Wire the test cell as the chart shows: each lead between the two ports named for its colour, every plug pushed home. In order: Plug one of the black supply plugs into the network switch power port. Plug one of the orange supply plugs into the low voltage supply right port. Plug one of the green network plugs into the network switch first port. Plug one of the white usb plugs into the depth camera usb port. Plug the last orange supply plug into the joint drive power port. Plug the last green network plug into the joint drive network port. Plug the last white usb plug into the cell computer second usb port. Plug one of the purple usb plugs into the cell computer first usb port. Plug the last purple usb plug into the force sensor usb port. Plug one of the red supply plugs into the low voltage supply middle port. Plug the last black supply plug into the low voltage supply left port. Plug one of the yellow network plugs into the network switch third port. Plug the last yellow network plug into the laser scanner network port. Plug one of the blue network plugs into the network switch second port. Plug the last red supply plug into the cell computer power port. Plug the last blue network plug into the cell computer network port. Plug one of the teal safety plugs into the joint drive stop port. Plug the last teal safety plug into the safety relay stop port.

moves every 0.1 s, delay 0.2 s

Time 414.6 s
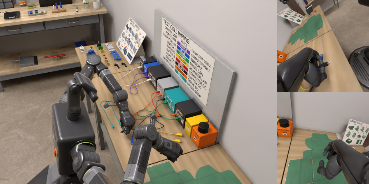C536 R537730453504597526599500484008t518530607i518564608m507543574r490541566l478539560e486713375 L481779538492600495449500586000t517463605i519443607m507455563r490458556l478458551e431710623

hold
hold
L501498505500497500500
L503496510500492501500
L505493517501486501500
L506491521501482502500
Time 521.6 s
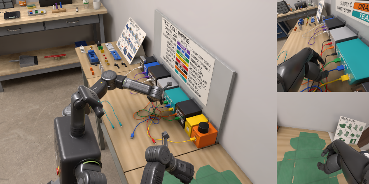C536 R548730425505596526598500482011t515528624i515566626m507543574r490540566l479540559e496713347 L535764593537591520547500412012t515472625i515434625m506456574r490460566l479461560e457719590

hold
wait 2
Lt500501500i500499501
Lt500510501i500489502
Lt500524502i500475502
Lt500534499i500467498
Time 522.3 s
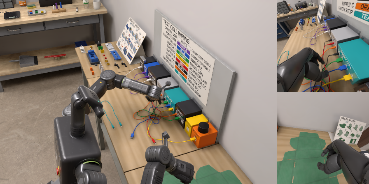C536 R548730425505596526598500482011t515528624i515566626m507543574r490540566l479540559e496713347 L534763592537591520548500412013t515473625i515432626m506456575r490460566l479461560e456719590

Lt500530497i500473496
hold
hold
hold
hold
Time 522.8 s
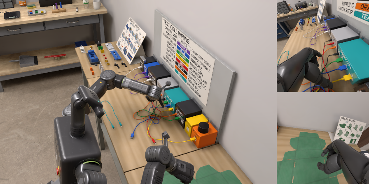C536 R548730425505596526598500482011t515528624i515566626m507543574r490540566l479540559e496713347 L534763592537591520547500412070t515511623i515395624m506456575r490460566l479461560e456719590

L498500497500503501500t500491501i500505501
L497501493499507501500t500485501i500511501
L496502489499512502500t500486499i500511501
L495503486499516503500t500489494i500512495
L494503483499518503500t500489487i500513488
L494503482499519503500t501489484i501513483
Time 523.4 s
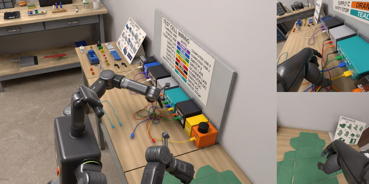C536 R548730425505596526598500482011t515528624i515566626m507543574r490540566l479540559e496713347 L533764589537592515537500407050t515497624i515406625m506456575r490460566l479461560e454720591

L494504483499519503500t501491488i501511487e488499506
L495504483499518504500t501489494i501510494e490499505
L495504483499518504500t501490498i501510499e491498504
L495504482500518503500t501492499i501505500
L494504482500519503500t501496498i501504498m500500498r500500499l500500499
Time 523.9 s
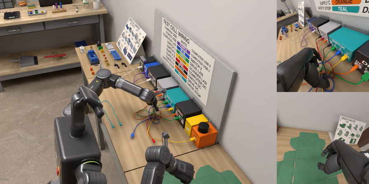C536 R548730425505596526598500482011t515528624i515566626m507543574r490540566l479540559e496713347 L531767580534594502507500400023t516480607i516427608m506456575r490460566l479461560e448720594

L494504482500519503500t499504500i500502500m500500499r499500500l499500500
L495503482500519503500t500500501i500504500l499500500
L495504483501518503500t500499501i500503501m500500501l500500501
L495504482501518504500t501496500l501500500
L495504482501518504500
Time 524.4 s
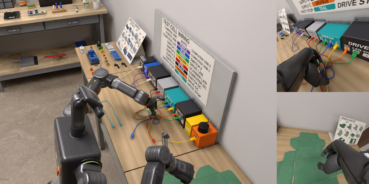C536 R548730425505596526598500482011t515528624i515566626m507543574r490540566l479540559e496713347 L529769571528596493475500403016t517476607i517434607m506456574r490460566l478461560e444720596

L495504482501519503500t501491496i502509496m500500498r500499498l501500498e494498502
L495504482501519502500t500499500i500501500m500500501r501500500l501500500
L495503482502519503500t500498499i500503499m500500499
L495503481502519503500t500503502i499495502m500500501r500500501l500500501
L495504481502518502500t500501501
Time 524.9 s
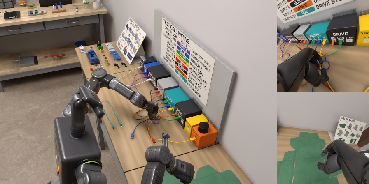C536 R548730425505596526598500482011t515528624i515566626m507543574r490540566l479540559e496713347 L526772562519597487446500416007t518470605i518439606m506456574r490460565l479461559e442720597

L495504481502518502500
L495503482502518502500
L495503481502519502500
L495504481502518502500
L494504481503519502500e501498499
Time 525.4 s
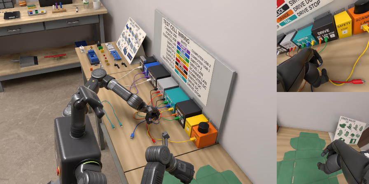C536 R548730425505596526598500482011t515528624i515566626m507543574r490540566l479540559e496713347 L524774552511598487422500437010t517471607i518435608m506456574r490460566l479461560e441721597

L494504481503519502500e501497499
L495503482503518501500
L496503485502514501500
L497503490501510501500
L498501495500506500500
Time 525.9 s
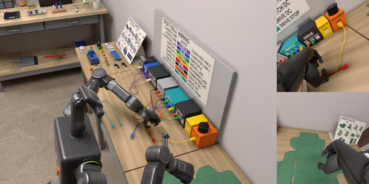C536 R548730425505596526598500482011t515528624i515566626m507543574r490540566l479540559e496713347 L522776543504599489407500464010t517471607i518435608m506456574r490460566l479461560e442721597

hold
hold
hold
L499499494500498500500
L500500487500496500500
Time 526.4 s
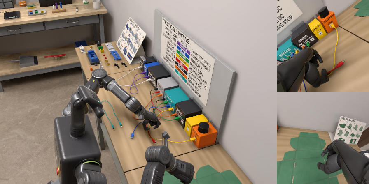C536 R548730425505596526598500482011t515528624i515566626m507543574r490540566l479540559e496713347 L521777541503599490404500471010t517471607i518435608m506456574r490460566l479461560e442721597

L501501477500493500500
L501502472500492500500
L501506473500493500500e530497485
L501511479501494500500
L500516489
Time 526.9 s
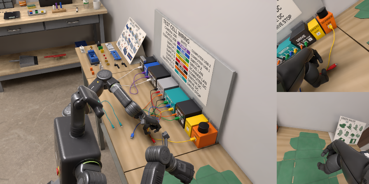C536 R548730425505596526598500482011t515528624i515566626m507543574r490540566l479540559e496713347 L522778531504599490408500461010t517471607i518435608m506456574r490460566l479461560e453721592

L499520496
L500520502
L501517505
L502513506
L502511505
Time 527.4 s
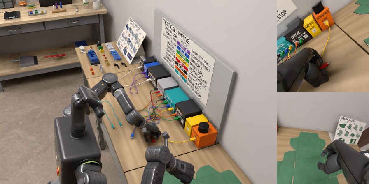C536 R548730425505596526598500482011t515528624i515566626m507543574r490540566l479540559e496713347 L523787528504600491409500459010t517471607i518435608m506456574r490460566l479461560e458725590

L501508502
L500506501
L499503500
hold
hold
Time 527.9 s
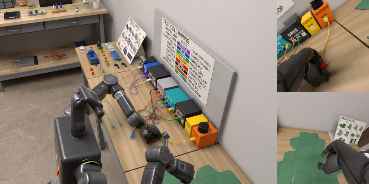C536 R548730425505596526598500482011t515528624i515566626m507543574r490540566l479540559e496713347 L524791529504599491409500459010t517471606i518435607m506456574r490460566l479461560e458728590

Lt500497500i500502500
Lt500495500i500505500
hold
Li501505500
Li501505500
Lt500499500i501505500
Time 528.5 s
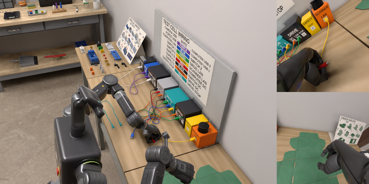C536 R548730425505596526598500482011t515528624i515566626m507543574r490540566l479540559e496713347 L524791529504599491409500459004t518466606i518438608m506456574r490460566l479461560e458728590

Lt500498500i500505500
Lt500497500i500505500
Lt501497498i501505497
Lt502488493i503513492m500500497r500500497l500500498
Lt503480487i505520486l501500497
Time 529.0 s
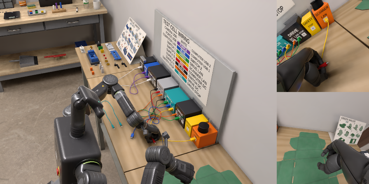C536 R548730425505596526598500482011t515528624i515566626m507543574r490540566l479540559e496713347 L524791529505599491409500459001t517465607i518441609m506456574r490460566l479461560e458728590

Lt503479486i504521485m500500497r500500497
Lt503480487i502520486m500500497r500500497l501499497
L498499501m500500497r500500497
L498496501t503481488m500500497r500500497l500500498
L498490501m500500497r500500497l500500498
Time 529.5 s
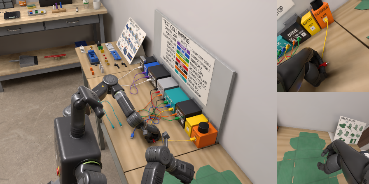C536 R548730425505596526598500482011t515528624i515566626m507543574r490540566l479540559e496713347 L524791529504599491409500459000t517463605i519443607m506456569r490460561l479460555e458728590

L499483501e498488501
L499473501t503480488m500500497r500499497l500499498e497483500
L499466500e497480499
L499462500e496480499
L499463500m500499498r500499499l500499498e496480499
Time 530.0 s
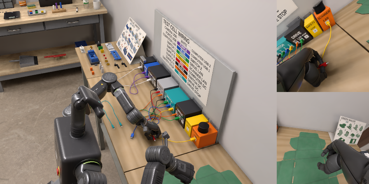C536 R548730425505596526598500483011t515528624i515566626m507543574r490540566l479540559e496713347 L524782530504599491409500459000t517462605i519443607m506456565r490459558l478459553e456722590

L499470500
L499478500
L499488501r499499499
L499495501
hold
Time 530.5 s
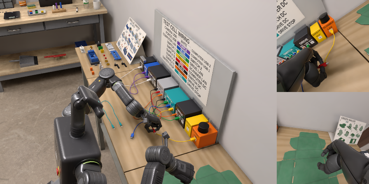C536 R548730425505596526598500482011t515528624i515566626m507543574r490540566l479540559e496713347 L524769529504599491409500459000t516462605i519443607m506455563r490458556l478459551e455715590

hold
B500503500
B500511500
B500523500
B501535500
B501546499
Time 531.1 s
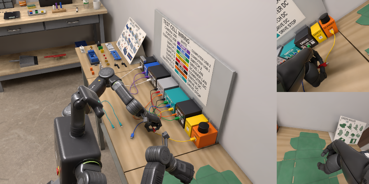C536 R547730426504596526598500482011t515528624i515566626m507543574r490540566l479540559e494713352 L523769531504600491409500459000t516462605i519443607m506455563r490458556l478458551e453715594

B501554499
B500561499
B500564500
B501565500
B501563500
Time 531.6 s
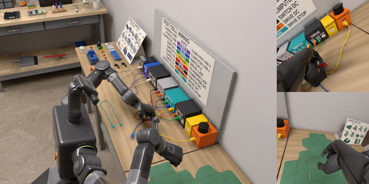C536 R537730453505596526598500482011t515528624i515566626m507543574r490540566l479540559e484713380 L514769558504599491409500459000t516462605i519443607m506455563r490458556l478458551e443715622

B501561499
B501555499
B501547499
B500538500
B500527500
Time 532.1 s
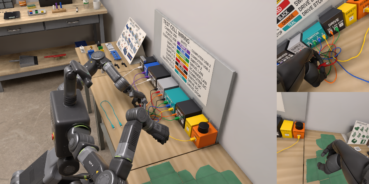C536 R526730484505597526598500482011t515528624i515566626m507543574r490540566l479540559e473713408 L503769589504599490409500459000t516462605i519443607m506455563r490458556l478458551e434715651

B500514500
hold
hold
hold
hold
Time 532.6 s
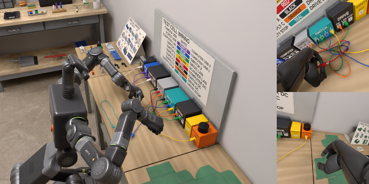C536 R523730493505596526598500482011t515528624i515566626m507543574r490540566l479540559e471713415 L500769597504599491409500459000t516462605i519443607m506455563r490458556l478458551e431715658

hold
hold
hold
hold
hold
